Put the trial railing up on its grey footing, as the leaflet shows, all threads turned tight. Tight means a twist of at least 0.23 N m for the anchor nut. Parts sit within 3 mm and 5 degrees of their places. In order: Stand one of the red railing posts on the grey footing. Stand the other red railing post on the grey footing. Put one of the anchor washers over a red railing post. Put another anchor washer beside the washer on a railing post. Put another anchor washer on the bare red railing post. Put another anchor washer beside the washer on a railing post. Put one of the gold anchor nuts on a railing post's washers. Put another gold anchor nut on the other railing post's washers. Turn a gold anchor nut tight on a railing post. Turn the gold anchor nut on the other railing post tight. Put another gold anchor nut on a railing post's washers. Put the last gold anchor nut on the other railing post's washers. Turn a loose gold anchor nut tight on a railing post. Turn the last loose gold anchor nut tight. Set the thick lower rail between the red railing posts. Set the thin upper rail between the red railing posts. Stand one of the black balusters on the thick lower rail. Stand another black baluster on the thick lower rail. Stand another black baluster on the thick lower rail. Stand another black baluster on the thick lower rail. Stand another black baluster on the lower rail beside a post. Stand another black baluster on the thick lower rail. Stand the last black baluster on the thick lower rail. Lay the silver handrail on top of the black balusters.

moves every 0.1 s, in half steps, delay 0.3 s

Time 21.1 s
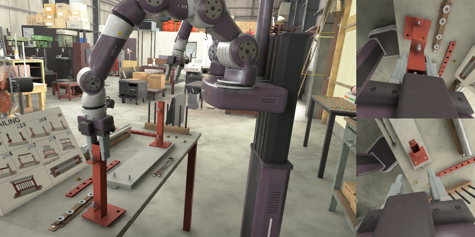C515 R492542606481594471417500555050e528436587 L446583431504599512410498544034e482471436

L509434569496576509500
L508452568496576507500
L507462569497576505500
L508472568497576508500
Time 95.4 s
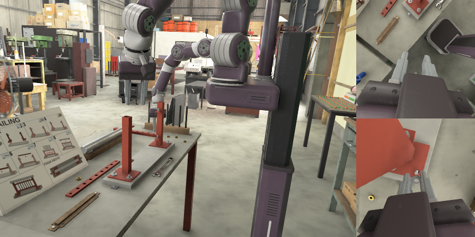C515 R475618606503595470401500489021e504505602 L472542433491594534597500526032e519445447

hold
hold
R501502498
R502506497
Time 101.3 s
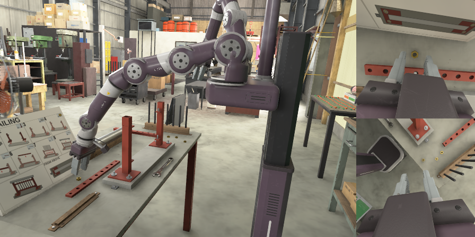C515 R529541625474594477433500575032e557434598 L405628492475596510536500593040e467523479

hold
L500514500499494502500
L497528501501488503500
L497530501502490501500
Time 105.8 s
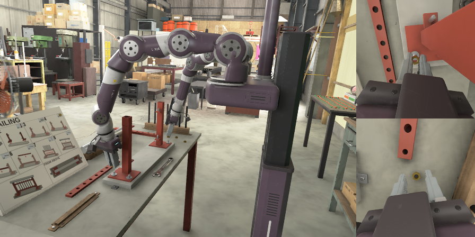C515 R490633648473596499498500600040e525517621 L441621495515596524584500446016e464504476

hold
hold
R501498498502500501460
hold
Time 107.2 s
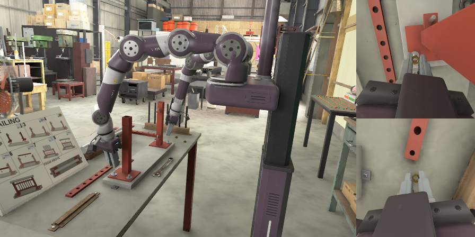C515 R489631644474597498484498599016e524515620 L441621495515596524584500446016e464504476

R482476437499430494500
R482478437498432496500
R480478436497432498500
R481480439494432498500
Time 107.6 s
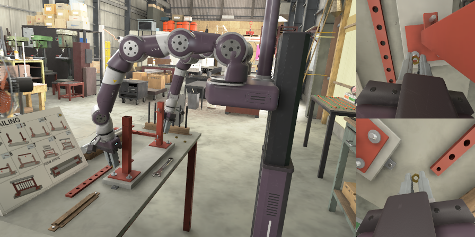C515 R485625633482598490443498582016e517507616 L441621495515596524584500446016e464504476

R481482439493432500500
R482486440492436502500
R484490448491444503500
R487494458491454503500
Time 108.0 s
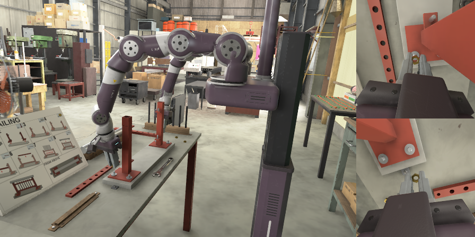C515 R480620618494598480406501535016e510504609 L441621495515596524584500446016e464504476

R491502470493468503500
R495506482496480502500
R499504490
hold
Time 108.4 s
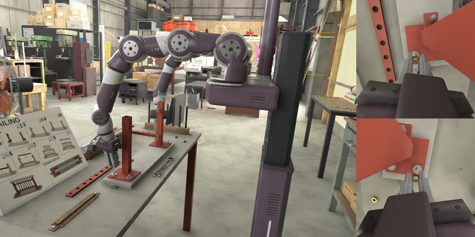C515 R476619607502596473400500496016e505505603 L441621495515596524584500446016e464504476

R503498499
hold
hold
hold
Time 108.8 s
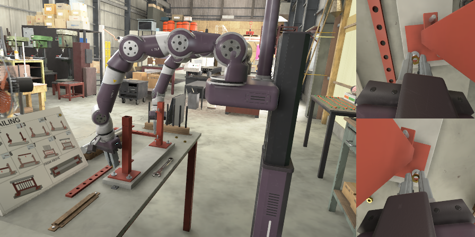C515 R476620605503596472401500489016e505506601 L441621495515596524584500446016e464504476

L503500499
L504504498
L504506498
L501508498
L501508498501500503500
L503508499
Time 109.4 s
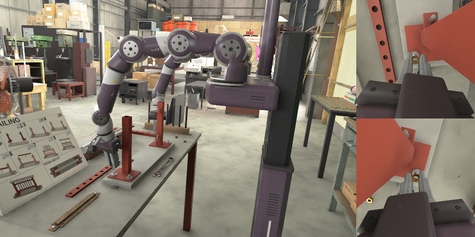C515 R476620605503596472401500490016e505506602 L441621494515596524584500446016e465505476

L503508499
L503508499
L501508498
L501506498
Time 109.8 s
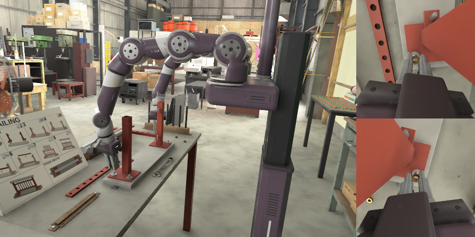C515 R476620605503596472401500490016e505506602 L441624494514596524584501446016e465506476

L503506499
L503508499
L503508499
L501508498
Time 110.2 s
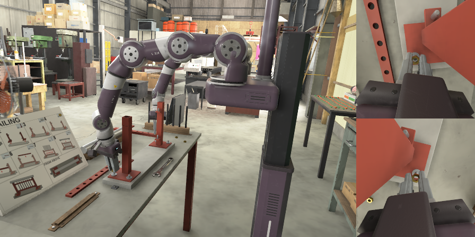C515 R476620605503596472401500490016e505506602 L441626494514596524584501446016e465509476

hold
L503498499
hold
hold
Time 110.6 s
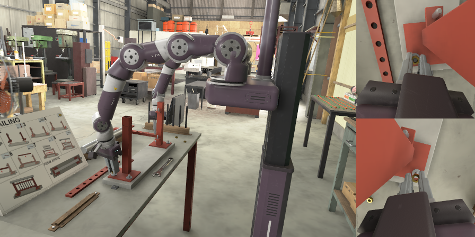C515 R476620606503596472401500490016e505506602 L441628494514596524584501446016e465511476

hold
hold
hold
hold
R503502499
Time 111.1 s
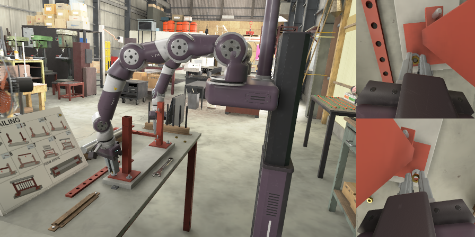C515 R476620605503596472401500490016e505506602 L441628494514596524584501446016e465511476

R503506499
R500508500
R501508498
R503508499
R503508499502498501500
R503508499
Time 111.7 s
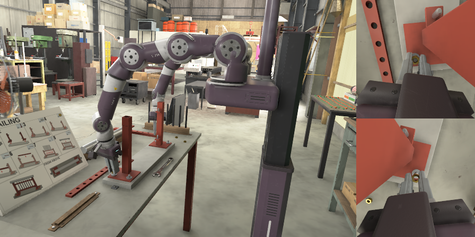C515 R476622606503596471401500490016e505508602 L441628494514596524584501446016e465511476

R503508499
R503508499
R501506498
R501506498
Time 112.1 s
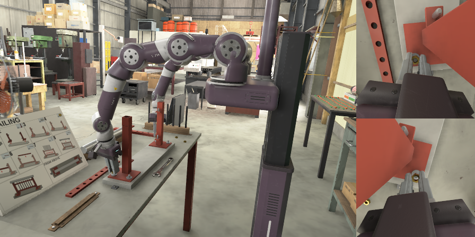C515 R476624606503596472401500489016e505510601 L441628494514596524584501446016e465511476

R503508499
R504508498
R503506499
R503498499
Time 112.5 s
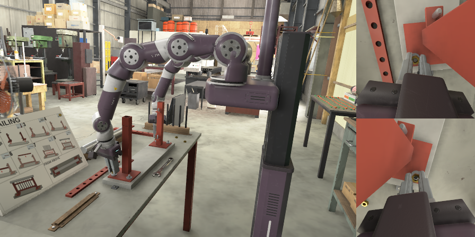C515 R475626606503596472401500489016e505512601 L441628494514596524584501446016e465511476

hold
hold
hold
hold
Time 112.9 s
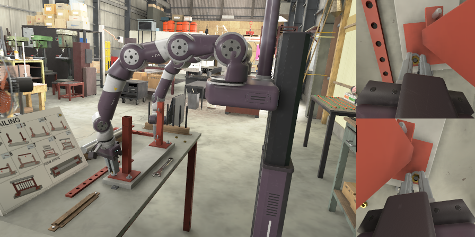C515 R476627606503596472401499489016e505514601 L441628494514596524584501446016e465511476

hold
R503502499500548486500 L501502498
R503506499502594472500 L501506498498500499500
R503506499503608466500
R504506498503610466500
R504506498503608466500
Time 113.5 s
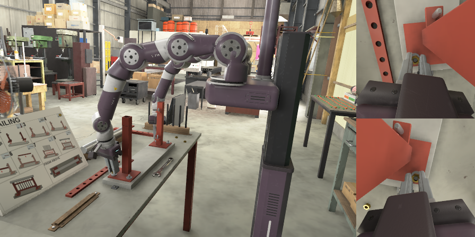C515 R475627606502596472400504504016e505514601 L441628494514596524584501446016e465511476

R504504498502610465500
R506504499501610467500
R505504496502610468500
R505504496503610466500
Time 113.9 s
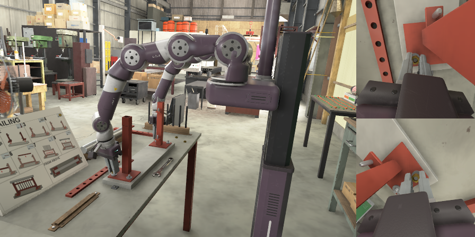C515 R475627606502596472439523576017e505514601 L441628494514596524584501446016e465511476

R505504496501600469510 L501506498500500500510
R505504496499562480506 L501506498500500500506
hold
R501498498500504500500
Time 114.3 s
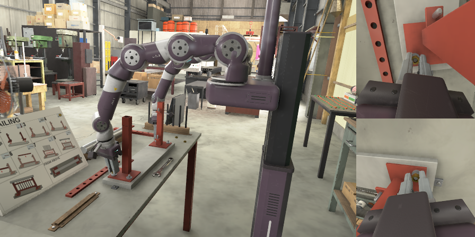C515 R475627606503596473523526594017e505514601 L441628494514596524584501446016e465511476

L501496498498492499500
L501498498492454490500
L503498499487414479500
L503498499483396474500
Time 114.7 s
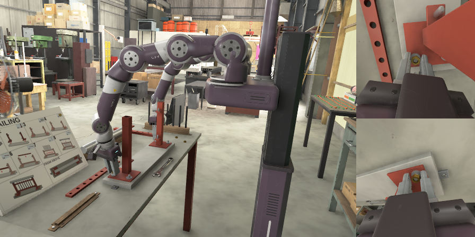C515 R475628606503596472550523584023e505515601 L441629494515596524584500446022e465512476

L501498498483394474500
L501498498483394474500
L501498498483394474500
L503498499483394474500
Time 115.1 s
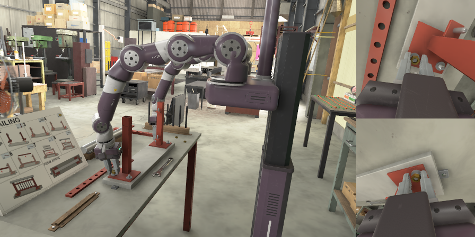C515 R476628606503596472550523584023e505515601 L441629494514596523599485499022e465512476

L503498499483394474500
L502498501485394473500
L503500499487402477492
L501500498492440487500
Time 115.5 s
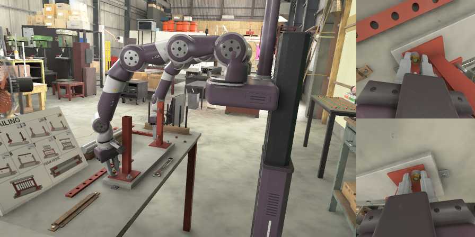C515 R476628606503596472550523584023e505515601 L441629494514596523571474565022e465512476

L503498499498480496500
hold
L503498499502508501500
L503498499508548510500
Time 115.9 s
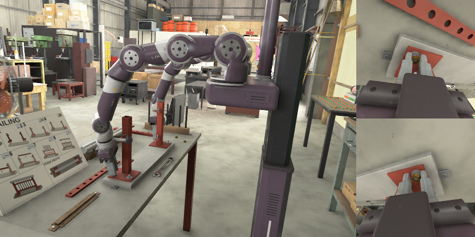C515 R476628606503596472550523584023e505515601 L440629494514596523500477597018e465512476

L503498499514590522500
L503498499517606526500
L503498499517610528500
L503498499517612528500
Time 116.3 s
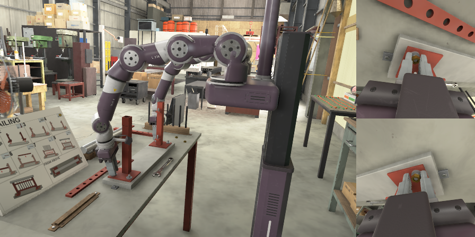C515 R476628606503596472550523584023e505515601 L440629494514596523515475596018e465512476

L503498499517612526500
L503498499517612526500
L503498499517612528500
L503498499517610528500
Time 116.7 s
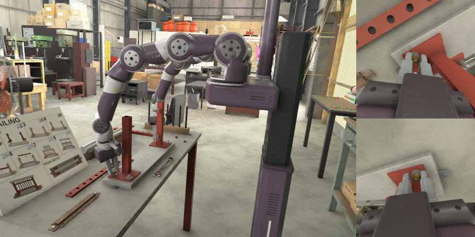C515 R476628606503596472550523584023e505515601 L441629494514596524578475557018e465512476

Re501504498 L503498499517602526510e496502499
L503498499512564515506
hold
L500498500
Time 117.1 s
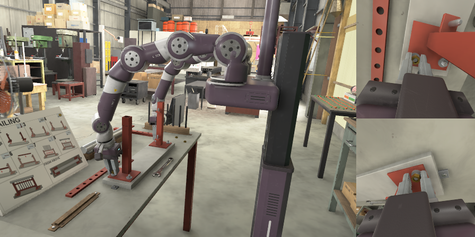C515 R476628606503596472550523584023e505515601 L441629494514596523596492474017e466512476

R503498499499492502500 L501500498498492499500
R503498499498452513500 L501498498492452490500
R503498499497410527500 L503498499486410478500
R501498498496394531500 L502498501483392474500
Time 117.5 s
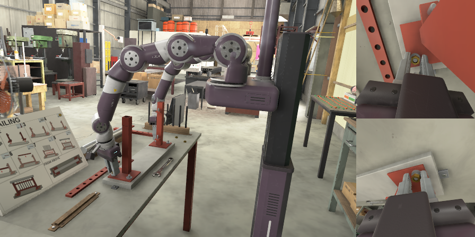C515 R476628606503596472550523584023e505515601 L441629494515596524579503439023e465512476

R500498500498390532500 L503498499483388472500
R501498498498388532500 L501498498483390472500
R501498498497388534500 L501498498482388473500
R503498499495390533500 L503498499483390474500
